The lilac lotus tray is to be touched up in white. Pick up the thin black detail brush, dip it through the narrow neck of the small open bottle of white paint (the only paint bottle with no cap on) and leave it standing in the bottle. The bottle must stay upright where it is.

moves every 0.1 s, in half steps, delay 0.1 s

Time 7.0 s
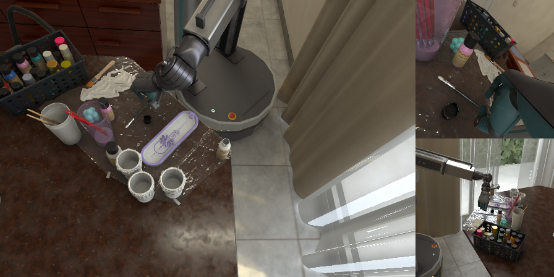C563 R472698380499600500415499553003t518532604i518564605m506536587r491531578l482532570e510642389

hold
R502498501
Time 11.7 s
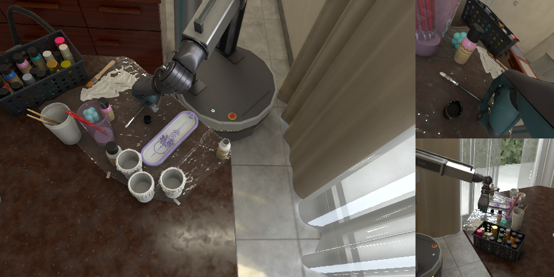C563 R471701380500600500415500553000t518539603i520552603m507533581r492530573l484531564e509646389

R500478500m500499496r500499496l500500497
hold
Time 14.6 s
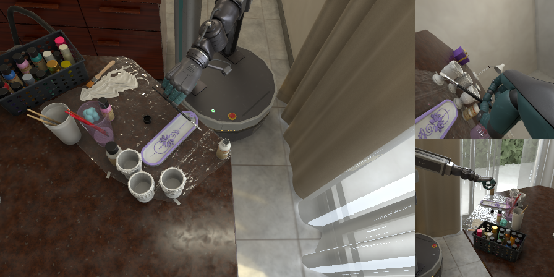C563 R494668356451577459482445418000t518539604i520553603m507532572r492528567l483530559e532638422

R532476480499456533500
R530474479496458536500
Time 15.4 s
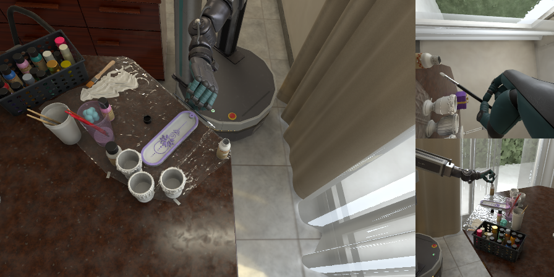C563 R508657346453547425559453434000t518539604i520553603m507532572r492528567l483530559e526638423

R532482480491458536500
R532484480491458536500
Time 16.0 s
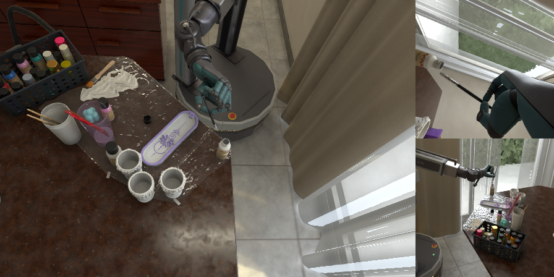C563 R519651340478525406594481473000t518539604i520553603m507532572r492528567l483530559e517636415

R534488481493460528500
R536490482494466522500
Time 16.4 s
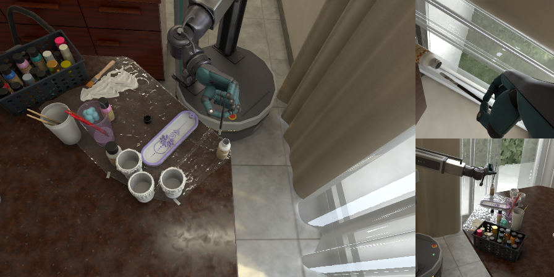C563 R527649336501518402600498501000t518539604i520553603m507532572r492528567l483530559e513633406

R536500486499484506500
R528500489501492503500
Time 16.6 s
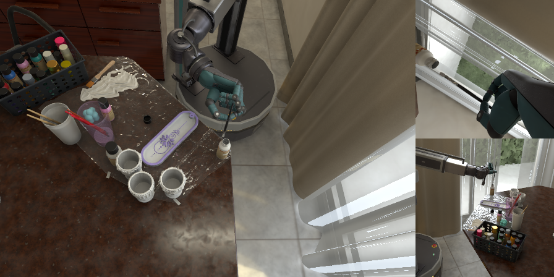C563 R531649334508517402600502509000t518539604i520553603m507532572r492528567l483530559e512632402

R514502494
R505500498
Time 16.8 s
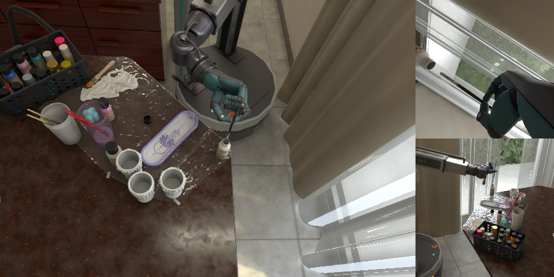C563 R533649333510517402599502511000t518539604i520553603m507532572r492528567l483530559e514632400

hold
hold
R502508501
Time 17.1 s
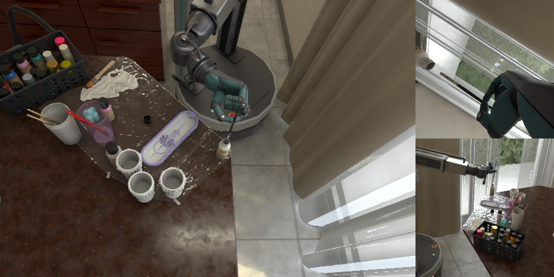C563 R534649333510518402599502511000t518539604i520553603m507532572r492528567l483530559e514632400

R502516501
R500520500
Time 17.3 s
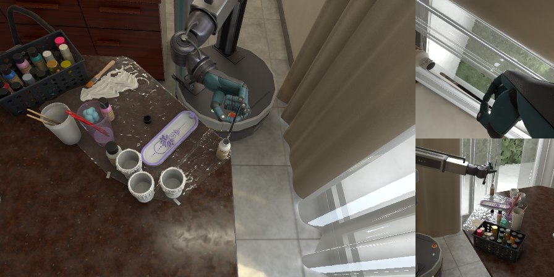C563 R534650333510518402599502511000t518539604i520553603m507532572r492528567l483530559e514633400

R500522500
R501524503t500505497r500501498
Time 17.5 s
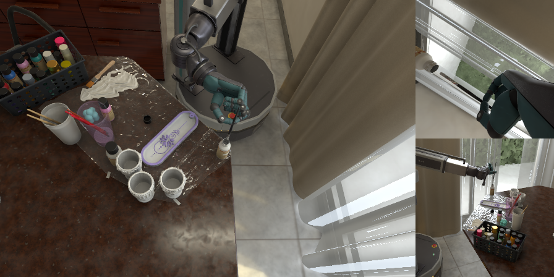C563 R533652333510517402599502511000t518539604i520553603m507532572r492528567l483530559e514634400

R503530504
R504536502
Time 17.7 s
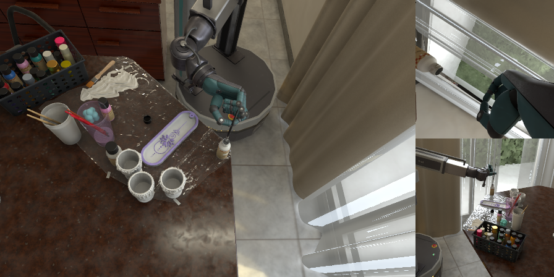C563 R533654334510517402599502511000t518539604i520553603m507532572r492528567l483530559e514637400

R502542501
R502548501
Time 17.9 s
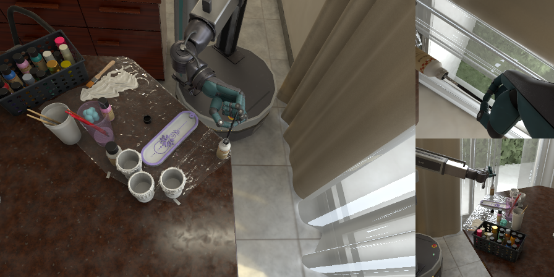C563 R533658334510517402599502511000t518539604i520553603m507532572r492529567l483530559e514640400

R501548503500500500500
R503546504
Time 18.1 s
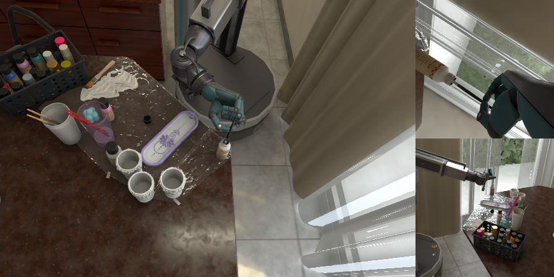C563 R533663334510517402599502511000t518540604i520553603m507532572r492529566l483530559e514644400

R503542504
R502536501
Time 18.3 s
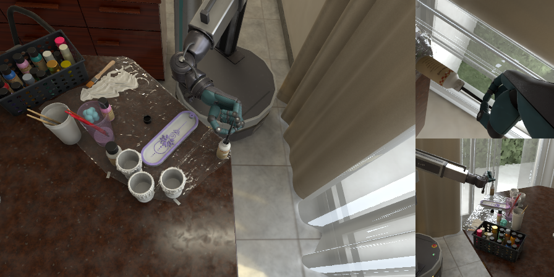C563 R533668335510517402599502511000t518540604i520553603m507532572r492529566l483530559e513648401

R502530501
R502524501
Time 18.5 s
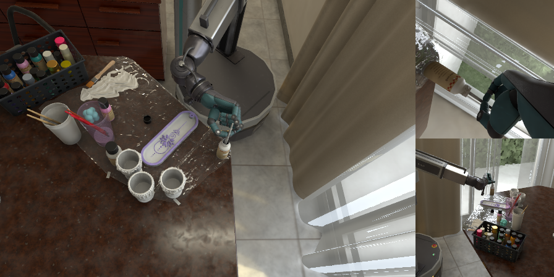C563 R533672335510517402599502511000t518540604i520553603m507532572r492529566l483530559e513652401

R502516501
R503508499
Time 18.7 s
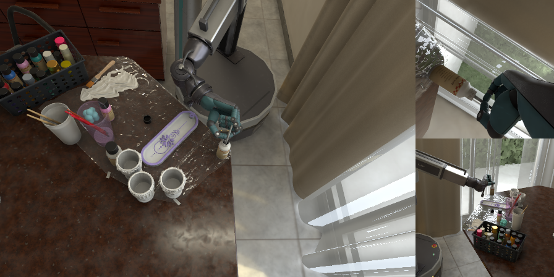C563 R533675335510517402599502511000t518540604i520553603m507532572r492529566l483530559e513654401

hold
hold
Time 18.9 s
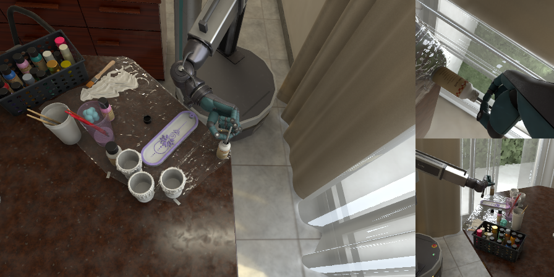C563 R533676335510517402599502511000t518540604i520553603m507532572r492529566l483530559e513655401

hold
Rt501504497r499500498
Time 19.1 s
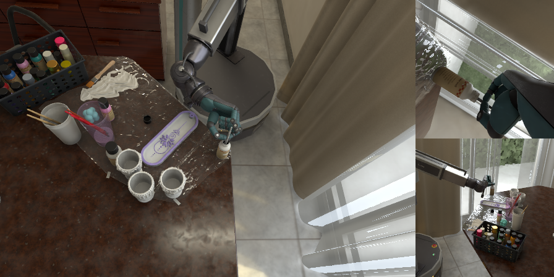C563 R533676335510517402599502511000t518540604i520553603m507532572r492529566l483530559e513655401

Rt500502499i500499499r500500499
Rt500499500i500501500r501500500
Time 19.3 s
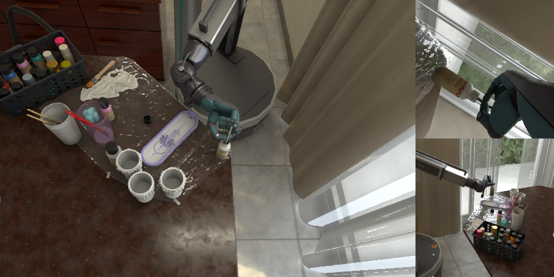C563 R533676335510517402599502511000t518539604i520553603m507532572r492529566l483530559e513655401

Rr501500500
Rt500499500r499500500
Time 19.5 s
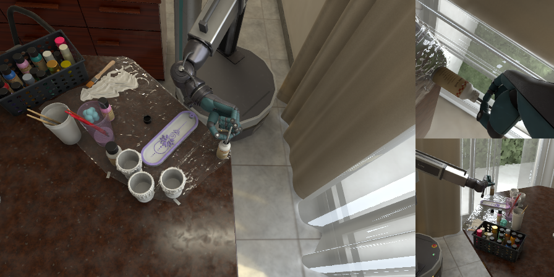C563 R533676335510517402599502511000t518539604i520553603m507532572r493529567l483530559e513655401

Rt500498500i500502501m500500502r499500501l500500501
Rt500494502i499507502m500501508r499501506l500500504
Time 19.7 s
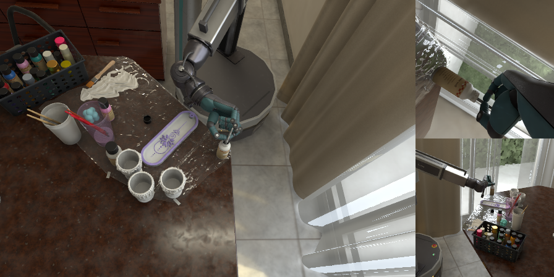C563 R533676335510517402599502511000t518539603i520553603m507532572r493529567l483530559e513655401

Rt500492501i498510502m500502509r499501507l500501508
Rt500494500m500503509r499501506l500501506
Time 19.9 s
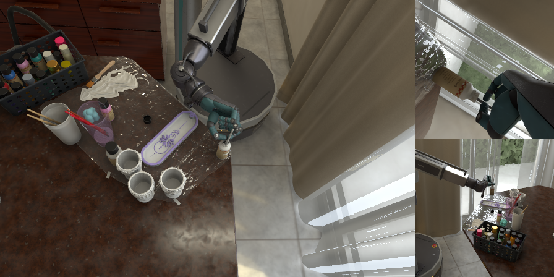C563 R533676335510517402599502511000t518537604i520556604m507532575r492529569l483530560e513655401

Rt500498499m500503507r500501504
Rm500501503r500501503l500501502
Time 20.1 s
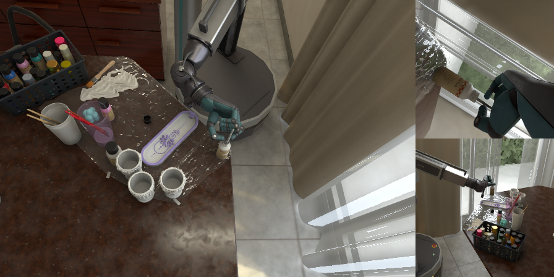C563 R533676335510517402599502511002t518531604i519563605m507534581r491530574l483531565e513655401

R500498509t500497500i500503500m500501503r500501503l500501502
R498494521t500493501i499507500l500501504
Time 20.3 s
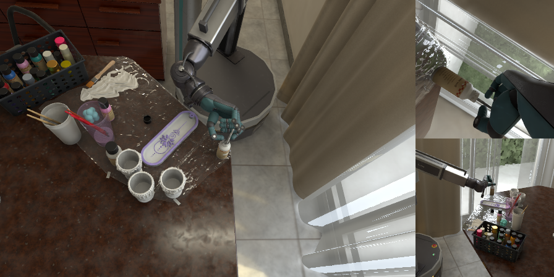C563 R533676335510517402599502511003t518531604i518564605m507536585r492531576l483531566e513655401

R497488538504500502500t499491501i499509500l500501504
R496482549508500502500t498490502i498510500
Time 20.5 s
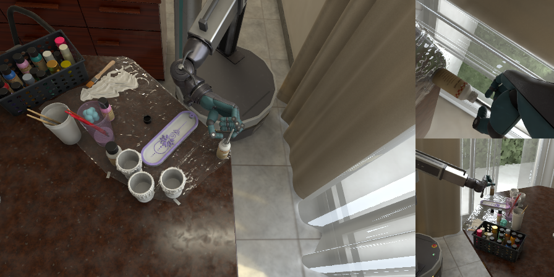C563 R533676337510517402599502511008t518528604i518567605m507536586r491531578l482532568e513654403

R496476554515500501500t498489503i498511503
R497470552523500503500t498489507i498511508
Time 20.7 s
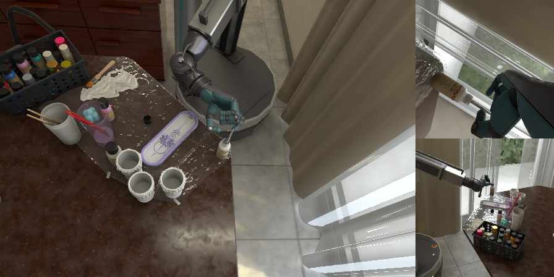C563 R532674342510520402599502511018t517522605i517573605m507536586r491531579l482532570e513652407

R497466547530500503500t499489511i499511512
R498466541530500503500t499490512i499510513
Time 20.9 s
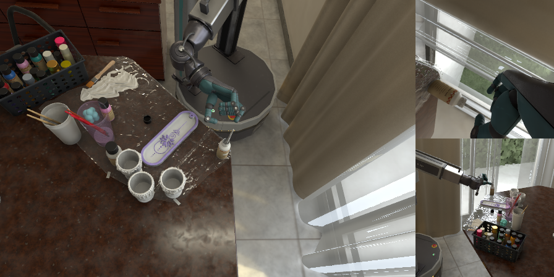C563 R532671348510528404599502511028t516515608i516581609m507536586r491531579l482532570e513646412

R498468537528500503500t499491510i500506509
R498474532523500503500t501494505
